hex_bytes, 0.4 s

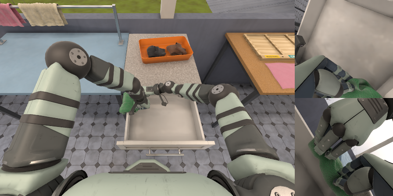R -47 645 422, -48 86 16, -88 -47 -7, 2, tips 14 30 104, 19 45 106, 3 43 107, -11 38 103. L -46 644 340, -47 86 17, -88 -47 -8, 2, tips 10 -26 105, 18 -39 104, 4 -41 106, -11 -39 103. Base. Head 0 57. Camera 1474, 0 84 54, 100 0 0

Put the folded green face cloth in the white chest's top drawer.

82367A84C7FC7F57DAFFF80080080080080080080080080080080080083167B85A7E17F77E7FE4800800800800800800800800800800800800800800800800800
